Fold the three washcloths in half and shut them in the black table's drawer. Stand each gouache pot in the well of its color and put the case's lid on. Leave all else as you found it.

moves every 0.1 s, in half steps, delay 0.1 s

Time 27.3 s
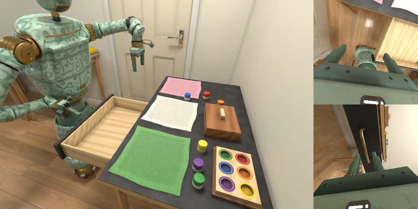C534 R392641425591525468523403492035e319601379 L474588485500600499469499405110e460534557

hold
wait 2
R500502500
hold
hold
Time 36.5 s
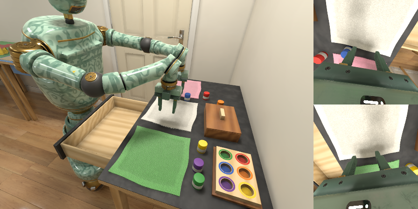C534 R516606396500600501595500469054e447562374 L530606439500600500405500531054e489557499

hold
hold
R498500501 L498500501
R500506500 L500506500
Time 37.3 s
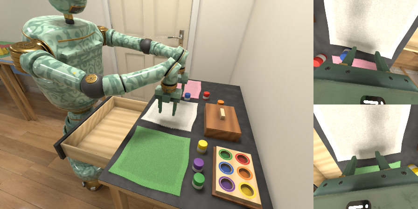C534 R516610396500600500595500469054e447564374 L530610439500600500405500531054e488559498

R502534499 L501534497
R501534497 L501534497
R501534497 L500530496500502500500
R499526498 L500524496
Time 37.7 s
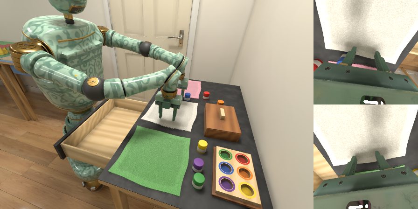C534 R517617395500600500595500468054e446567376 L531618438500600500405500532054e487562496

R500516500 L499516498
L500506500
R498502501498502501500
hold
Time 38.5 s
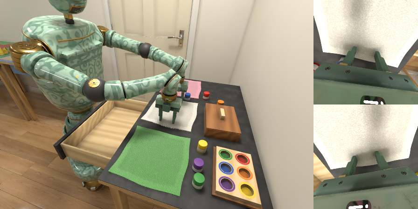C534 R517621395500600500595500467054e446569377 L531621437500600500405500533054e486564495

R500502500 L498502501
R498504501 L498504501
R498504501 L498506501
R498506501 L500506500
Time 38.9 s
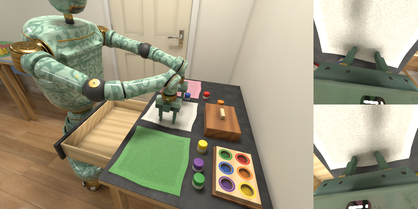C534 R517621395500600500595500467054e446569377 L531621437500600500405500533054e486564495

L500506500
L500508500
hold
hold
R500506500
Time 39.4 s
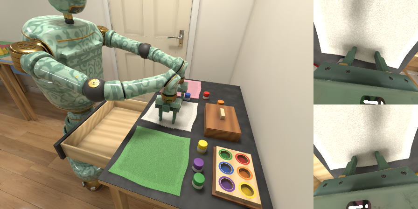C534 R517621395501600500595499468053e446569377 L531622437500600500405500532054e486565494

L500504500
R498506501
L500506500
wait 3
R498506501501500502493 L500506500500500500492
hold
hold
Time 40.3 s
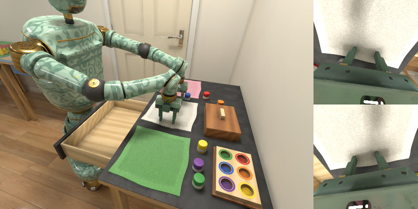C534 R517621395501600500595499467053e446569377 L531622437500600500405500532047e486565494

hold
hold
hold
hold
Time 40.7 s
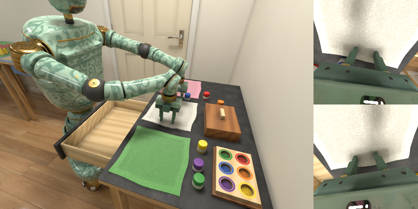C534 R517621395501600500595499467047e446569377 L531622437500600499405500532047e486565494

hold
R498506501501500502494 L498506501500500500494
hold
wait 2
R498506501500500500493 L500506500501500502494
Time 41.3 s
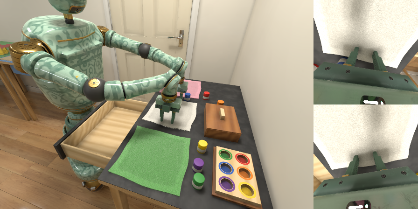C534 R517621395500600500595500467042e446569377 L531622437500600499405501533042e486565495

hold
hold
hold
R498508501501500502494 L499506503502500499494
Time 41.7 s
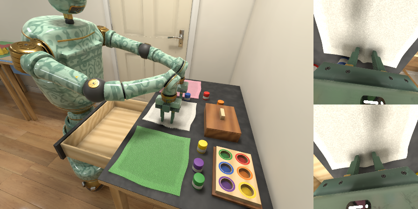C534 R517621395501600500595499467036e446569377 L531622437500600500405500532037e486565494

hold
R497506499 L501506502500500500500
hold
R497506499501500502493 L500506500500500500493
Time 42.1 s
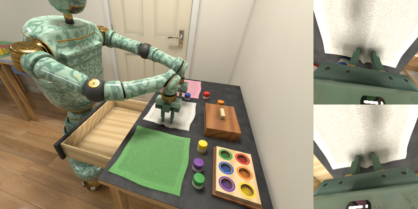C534 R517621395501600500595499468031e446569377 L531622437500600500405500532031e486565494

hold
hold
R498508501
R498508501500500500494 L499506503500500500494
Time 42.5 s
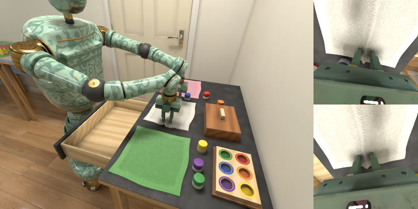C534 R517621395501600500595500468025e446569377 L531622437500600500405500532025e486565494

R498506501
hold
hold
R497506499499500503493 L500508500503500501494
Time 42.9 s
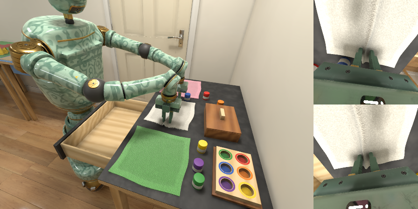C534 R517621395501600500595499468021e446570377 L531622437500600499405501532020e486565495

hold
L498506501
R500508500 L499506503500500500500
R500508500500500500495 L499506503500500500494
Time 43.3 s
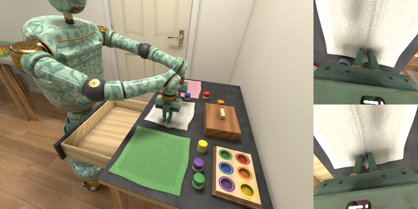C534 R517621395500600500595500468015e446569377 L531622437500600500405500532015e486565494

R498506501
R497506499 L500508500
hold
R497506499501500502496 L500506500500500500496
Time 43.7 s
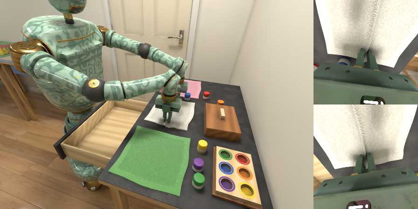C534 R517621395501600500595499468011e446569377 L531622437500600500405500532010e486565494

hold
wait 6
R500508500
hold
R499506498 L498508501
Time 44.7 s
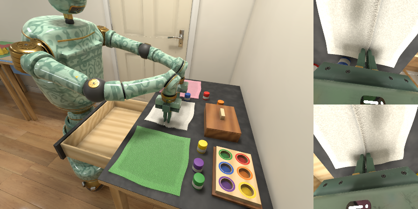C534 R517621395500600500595500468006e446569377 L531622437500600500405500532006e486565494

hold
hold
L498506501
hold
hold
hold
L498508501
hold
hold
hold
L498506501
hold
hold
L498508501
hold
L498506501
hold
hold
L498508501
hold
hold
L498506501
hold
hold
L498508501
hold
hold
L498506501
hold
hold
L498508501
hold
hold
hold
L498506501
hold
hold
L498508501
hold
hold
hold
L498506501
hold
hold
L498508501
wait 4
R500500500 L498500501
R499492498 L498494501
R499484498 L498484501500500500490
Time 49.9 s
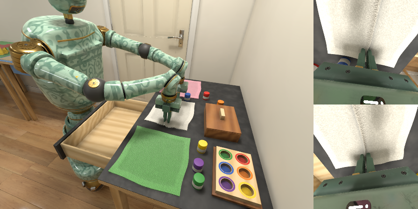C534 R517621395500600500595500468006e446569377 L531622437500600500405500532006e486565494

R500476500500500500490 L498476501
R500472500 L498472501
R500472500 L501472502
R500472500 L501472502
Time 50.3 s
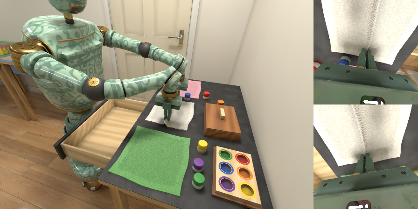C534 R517616395500600500595500468005e447567376 L531617437500600500405501532004e487562495

R498472501 L500472500
R498472501 L500472500
R499472498 L500472500
R500474500 L498472501
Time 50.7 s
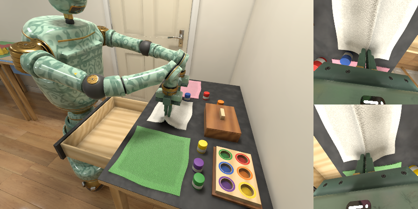C534 R517611395500600500595500468005e447565376 L531612437500600500405500532004e487560495

R498474501 L498472501
R498472501 L500472500
R499472498 L500472500
R500472500 L500472500
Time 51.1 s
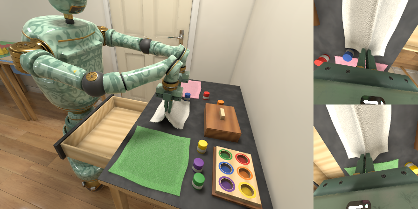C534 R517605395500600500595500468005e448561375 L531606437500600500405500532004e488556495

R498474501 L498472501
R498472501 L498472501
R498472501 L498472501
R500472500 L500472500
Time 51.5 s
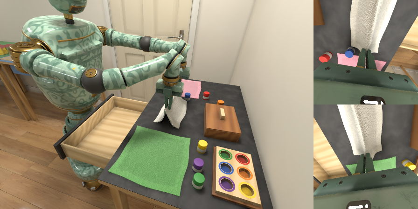C534 R517600395500600500595500468005e448559375 L531601437500600500405500532004e488554495

R500474500 L500472500
R498476501 L500474500
R498478501 L500478500
R500482500 L498482501
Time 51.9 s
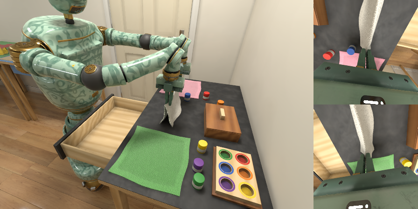C534 R517595395500600500595500468005e448556375 L531595437500600500405500532004e488551495

R500488500 L498488501
R498494501
hold
R497498499 L498498501
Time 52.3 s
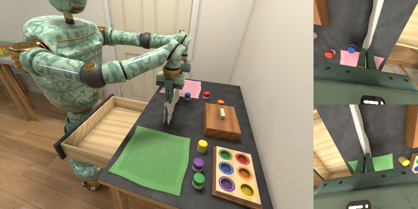C534 R517592395500600500595500468005e449554375 L531593437500600500405500533004e488550494

hold
hold
hold
hold
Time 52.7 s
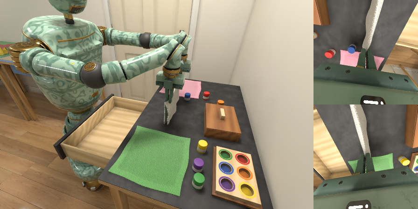C534 R517592395500600500595500468005e449554375 L531592437500600500405500533004e488550495

R498498501
hold
hold
hold
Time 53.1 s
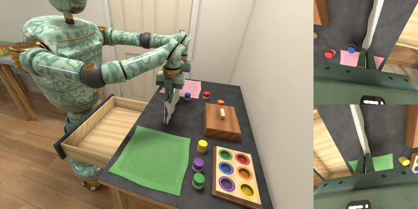C534 R517592395500600500595500468005e449554375 L531593437500600500405500533004e488550495

hold
hold
hold
hold
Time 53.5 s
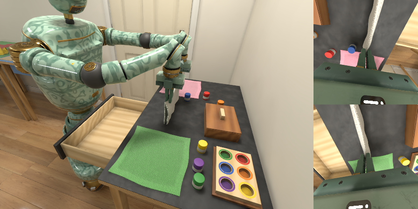C534 R517592395500600500595500468005e449554375 L531593437500600500405500533004e488550495

hold
hold
hold
hold
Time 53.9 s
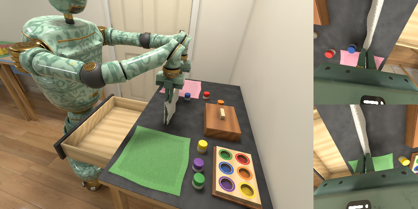C534 R517592395500600500595500468005e449554375 L531593437500600500405500533004e488550495

hold
hold
hold
hold
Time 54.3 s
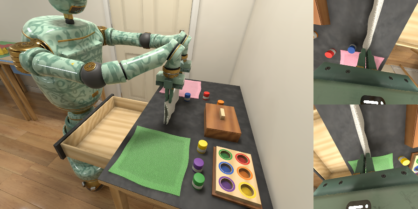C534 R517592395500600500595500468005e449554375 L531593437500600500405500533004e488550495

hold
hold
hold
hold
hold
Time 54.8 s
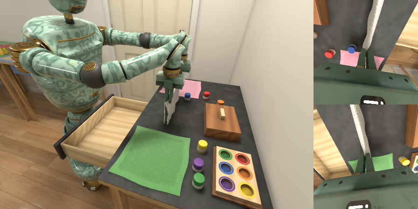C534 R517592395500600500595500468005e449554375 L531593437500600500405500533004e488550495

hold
R490494502 L491494504
R482490503499500498500 L481490506
R470488506 L471486508500498500500
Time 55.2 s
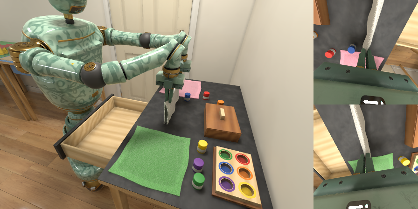C534 R516592395500600500595500468005e448554375 L530592437500600500405500532004e488550495

R464486508500498500500 L464486508
R463486509 L461486510
R460488508 L459488511501498502500
R458492509 L458492509
